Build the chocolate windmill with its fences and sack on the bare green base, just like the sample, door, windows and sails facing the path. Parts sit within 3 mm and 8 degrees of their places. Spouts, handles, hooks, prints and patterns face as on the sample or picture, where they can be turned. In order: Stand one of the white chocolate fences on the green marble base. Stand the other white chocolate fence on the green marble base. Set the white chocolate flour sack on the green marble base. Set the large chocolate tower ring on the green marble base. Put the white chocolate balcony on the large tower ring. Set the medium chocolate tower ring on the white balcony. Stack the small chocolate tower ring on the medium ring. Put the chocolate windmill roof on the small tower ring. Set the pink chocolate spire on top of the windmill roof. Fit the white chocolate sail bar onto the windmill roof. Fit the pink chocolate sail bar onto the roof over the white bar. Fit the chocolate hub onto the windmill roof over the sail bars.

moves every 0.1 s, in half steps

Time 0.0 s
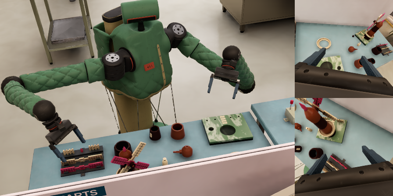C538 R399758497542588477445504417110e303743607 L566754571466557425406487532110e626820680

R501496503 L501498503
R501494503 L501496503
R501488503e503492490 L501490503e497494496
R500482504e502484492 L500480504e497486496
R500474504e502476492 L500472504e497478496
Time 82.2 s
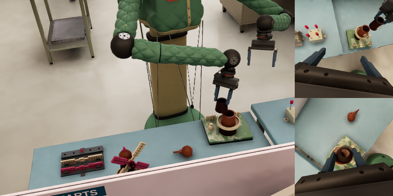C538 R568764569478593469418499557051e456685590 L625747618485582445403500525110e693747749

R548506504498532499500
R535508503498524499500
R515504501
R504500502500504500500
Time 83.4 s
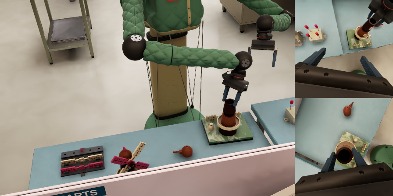C538 R576766569473592473430500571051e467688590 L625747618485582445403500525110e693747749

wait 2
R497498501
R497502501
R497508501
R498512499
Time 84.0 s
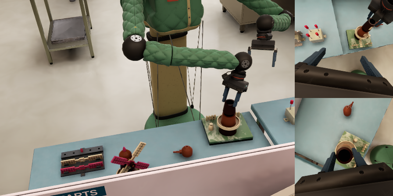C538 R576767569473592473430500571051e467689590 L625747618485582445403500525110e693747749

R496512498
R497512501
R496510503
R496506503
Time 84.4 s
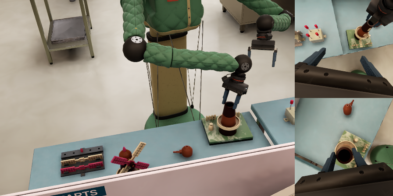C538 R576770569473592473430500571051e467690591 L625747618485582445403500525110e693747749

R497502501
hold
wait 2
R497498501500500500519
hold
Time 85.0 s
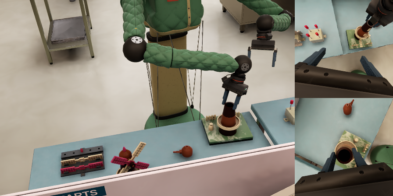C538 R576771569473592473430500571051e467691591 L625747618485582445403500525110e693747749

hold
hold
hold
hold
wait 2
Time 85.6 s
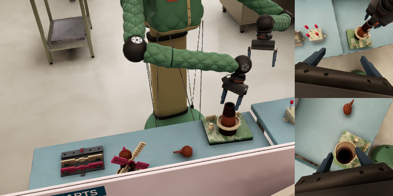C538 R576771569473592473430500571070e467691591 L625747618485582445403500525110e693747749

R498484504
R498470504501496498500
R491462500498488499500
R479466493496478498500
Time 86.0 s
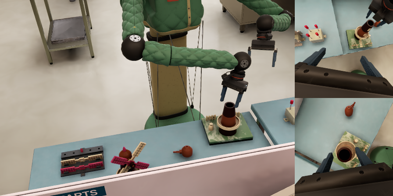C538 R575765569475592471426500567070e466688590 L625747618485582445403500525110e693747749

R467474485496470498500
R461484479496464498500
R458490477496460498500e452480501
R458494477495460497500
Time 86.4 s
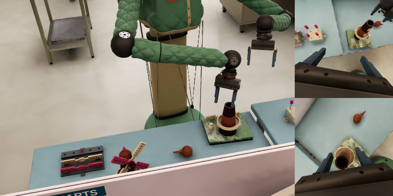C538 R567763564485592464411503545070e454683590 L624747618485582445403500525110e693747749

R456498476495460497500
R458502477495460497500
R458502477495460497500
R458506477494460499513
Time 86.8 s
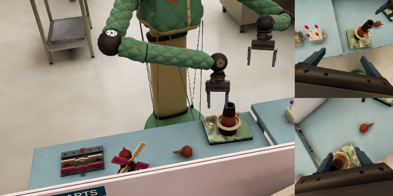C538 R559764559498590457402506518070e440680592 L625747618485582445403500525110e693747749

R460506478496460498500e446494512
R461506479496460498500e448494512
R460508478495460497500e444496515
R459512480495462497500
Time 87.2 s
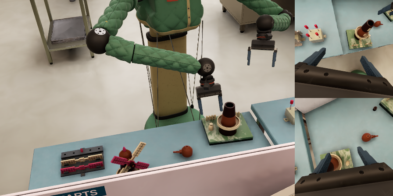C538 R551766554512589456401507489083e427678595 L625747618485582445403500525110e693747749

R459512480495460497500
R460514481495460497500
R460514481496460498500
R460514481496460498500e459496516
